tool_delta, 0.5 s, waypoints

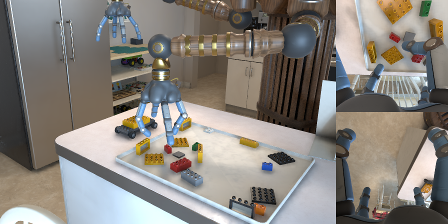R -255 207 1682, 0 100 0, 36 0 -93, 195, tips 0 -110 179, 109 0 179, 0 109 179, -109 0 179. L -19 434 987, 1 100 -8, 98 1 21, 70, tips 0 45 179, 146 0 157, 0 -44 178, -146 0 157. Base. Camera 1439, 0 35 94, 100 -1 0

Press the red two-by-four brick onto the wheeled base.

R499500499r500500500 L394542521494495447501t500499500i499500501m500500500r501500500 B500500500
